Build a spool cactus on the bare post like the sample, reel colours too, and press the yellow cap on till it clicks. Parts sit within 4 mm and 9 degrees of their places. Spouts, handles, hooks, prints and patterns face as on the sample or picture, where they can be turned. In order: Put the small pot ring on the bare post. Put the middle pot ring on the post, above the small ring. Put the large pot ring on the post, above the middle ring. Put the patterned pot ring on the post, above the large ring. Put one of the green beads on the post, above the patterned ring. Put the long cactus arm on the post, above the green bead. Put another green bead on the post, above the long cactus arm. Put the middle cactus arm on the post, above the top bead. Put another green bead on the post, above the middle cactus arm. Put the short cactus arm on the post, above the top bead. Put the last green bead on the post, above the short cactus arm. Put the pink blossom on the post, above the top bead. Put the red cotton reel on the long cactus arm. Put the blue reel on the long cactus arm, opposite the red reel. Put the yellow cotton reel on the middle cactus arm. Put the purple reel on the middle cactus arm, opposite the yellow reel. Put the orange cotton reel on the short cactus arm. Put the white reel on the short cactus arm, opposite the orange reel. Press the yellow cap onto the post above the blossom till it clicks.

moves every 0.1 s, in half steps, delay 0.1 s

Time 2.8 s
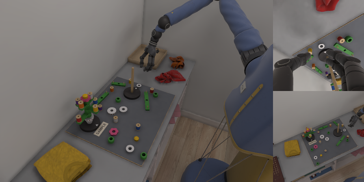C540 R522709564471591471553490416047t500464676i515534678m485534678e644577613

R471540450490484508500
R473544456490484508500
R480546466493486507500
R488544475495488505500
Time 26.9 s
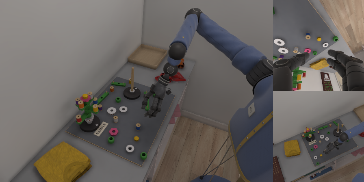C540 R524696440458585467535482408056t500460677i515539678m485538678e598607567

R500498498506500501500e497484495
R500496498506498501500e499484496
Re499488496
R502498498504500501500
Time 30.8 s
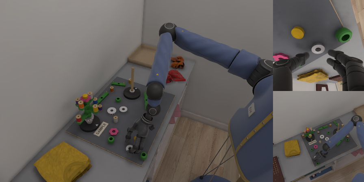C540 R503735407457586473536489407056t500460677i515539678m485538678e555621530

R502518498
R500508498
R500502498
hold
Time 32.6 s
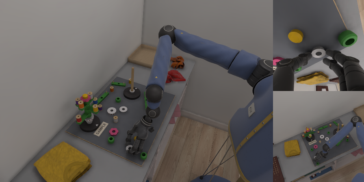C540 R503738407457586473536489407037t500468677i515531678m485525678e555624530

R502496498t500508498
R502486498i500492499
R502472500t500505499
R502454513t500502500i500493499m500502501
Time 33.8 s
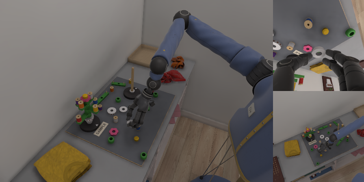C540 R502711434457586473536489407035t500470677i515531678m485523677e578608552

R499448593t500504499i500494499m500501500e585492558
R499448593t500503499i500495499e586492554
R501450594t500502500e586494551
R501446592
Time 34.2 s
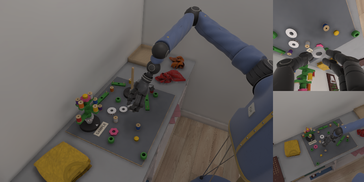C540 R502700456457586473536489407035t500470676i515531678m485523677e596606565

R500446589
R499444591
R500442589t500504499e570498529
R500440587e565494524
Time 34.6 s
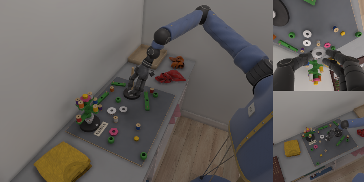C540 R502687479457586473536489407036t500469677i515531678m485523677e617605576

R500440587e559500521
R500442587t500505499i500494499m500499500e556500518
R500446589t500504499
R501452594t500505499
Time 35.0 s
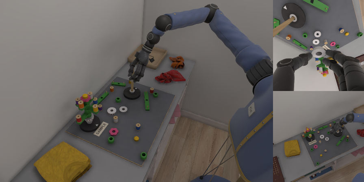C540 R501675499457586473536489407035t500469677i515531678m485523677e630605580

R501462596t500504499
R499478595i500493498e537510511
R499494591i500494498m500501500e535512510
R499510571t500503499
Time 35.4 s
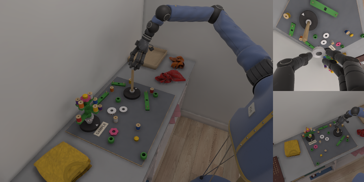C540 R501671517457586473536488407035t500470677i515531678m485523677e637606582

R500522553t500502499i500495499
R501522529m500501500
R502516511t500503499
R502506500i500496499
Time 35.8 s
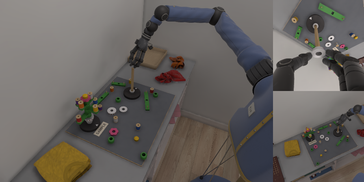C540 R500676528457586473536489407036t500469677i515531678m485524677e641610584

R501500496
R501498496
R502498498
hold
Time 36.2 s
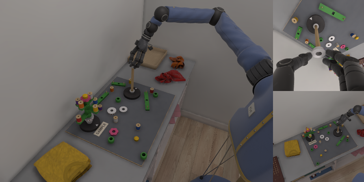C540 R500676528457586473536489407036t500469677i515531678m485524677e641610584

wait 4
R501494496
hold
hold
hold
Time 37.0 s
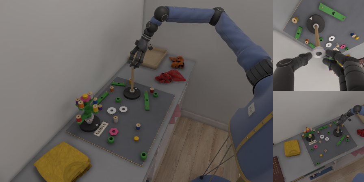C540 R500676528457586473536489407036t500469677i515531678m485524677e641610584

R505500497
R507502497
R504506499
R502508498
R503512496
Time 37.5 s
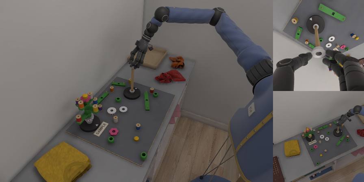C540 R501678528457586473536489407036t500469677i515531678m485524677e641611584

R503512496
R503520496
R503528496
R500546498e502512502
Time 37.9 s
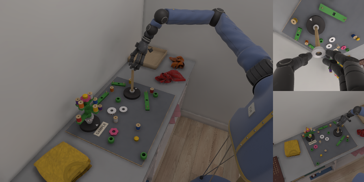C540 R501681528457586473536489407036t500469677i515531678m485524677e641612584

R500560498
R503572496i500495499
R503578496
R502578498
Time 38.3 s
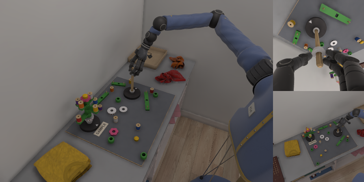C540 R501697528457586473536489407036t500469677i515531678m485524677e641617585

R502578498t500504499i500494499m500499500e496524501
R502576498t500505499e496520501
R501574496t500506499i500493499m500498500e494520501
R502568498t500507498i500493498
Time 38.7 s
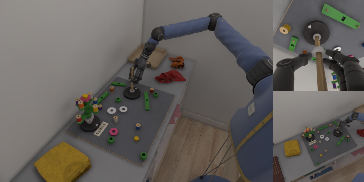C540 R501714528457586473536489407036t500469677i515531678m485523677e639621585

R502558498i500492497m500498499
R502544498
R500534498t500504499i500493498m500501500
R502522498t500501500i500495499m500503501
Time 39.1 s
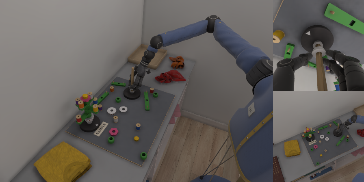C540 R501727528457586473536489407034t500470676i515531678m485521676e638625585

R500512498
R502504498
Rt500503499
hold
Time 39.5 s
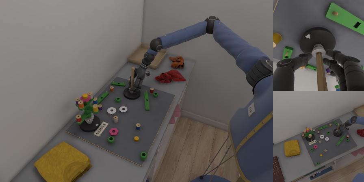C540 R501730528457586473536489407036t500469677i515531678m485524677e638626585

hold
Rt500501500i500498500
Rt500500501i500499500
Rt500498500i500501500m500502500
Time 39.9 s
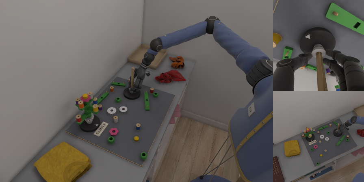C540 R501730528457586473536489407037t500468677i515531678m485524677e638626585

Rt500497500i500503500m500503500
Rt500496500i500504500m500505500
Rt500493500i500508500m500512500
Rt500490500i500510500m500515501
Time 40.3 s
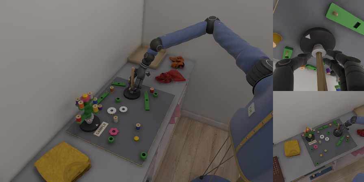C540 R501730528457586473536489407044t500465677i515535678m485528677e638626585

Ri500507500m500513501
hold
hold
hold
hold
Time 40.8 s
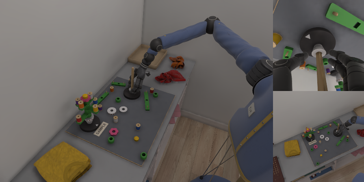C540 R501730528457586473536489407064t500456677i515542678m485542678e638626585

R505490497
R511480496
R525470495
R545460488
R560456472e553494510
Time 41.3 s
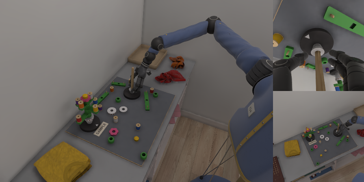C540 R504727528457586473536489407064t500456677i515542678m485542678e641626586

R564456451
R548462428
R519468408
R486474402
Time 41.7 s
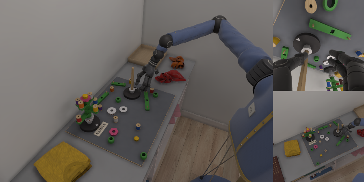C540 R516718518456586474536490407064t500456677i515542678m485542678e649625587

R457480405e410468479
R437488411500500500500
R425498421
R423516433
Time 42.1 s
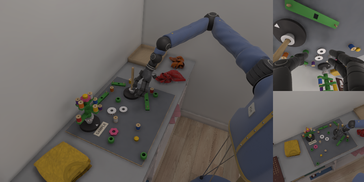C540 R508714498457586474535490407064t500456677i515542678m485542678e631618583

R427532444
R439544456502500502500
R457546470e442516475
R475540483e466514486
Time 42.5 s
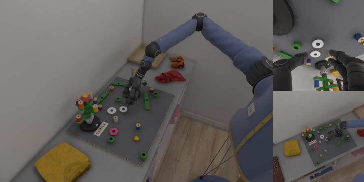C540 R492721486457586474535490407064t500456677i515542678m485542678e610618575

R489528492
R498514498
hold
R500500498
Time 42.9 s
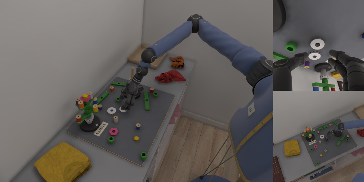C540 R488728483456586474536490407064t500456677i515542678m485542678e604620572

hold
hold
hold
hold
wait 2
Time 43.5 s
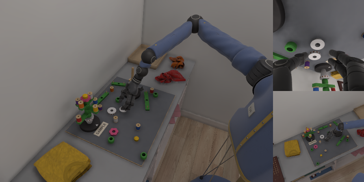C540 R488729483456586474536490407064t500456677i515542678m485542678e604621572

R502504498
R502514500
R504524501
R504530499
R502530498
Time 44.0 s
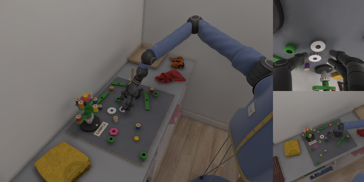C540 R488732484456586474535490407064t500456677i515542678m485542678e604622573

R502526498
R502516498
R502510498
Re494498497
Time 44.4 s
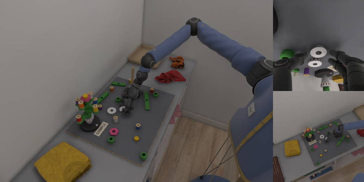C540 R488738484456586474535490407064t500456677i515542678m485542678e603625572

hold
hold
hold
Rt500505500i500496500m500495500
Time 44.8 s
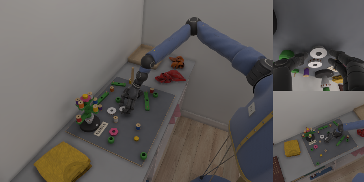C540 R488739484456586475535491407064t500456677i515542678m485542678e603625572

Rt500512500i500488500m500488500
Rt500513500i500488500m500488500
Rt500511499i500489500m500494499
Rt500502498i500499499m500500499
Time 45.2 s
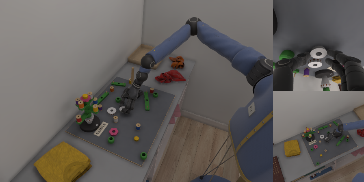C540 R488739484456586475535491407047t500464678i515536679m485531678e603625572

Rt500504498i500496498m500499499
Rt500507498i500494498m500497499
R502486498
R502470500t500508499i500492499m500497500
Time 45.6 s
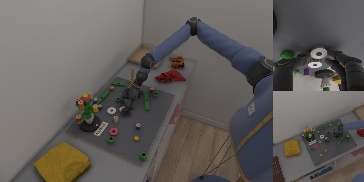C540 R488738484456586474535490407045t500465676i515537678m485530677e603624572

R503448507i500491499m500497500
R507432516500500498500i500490499
R509414526i500488498m500498500
R512404535e540466514
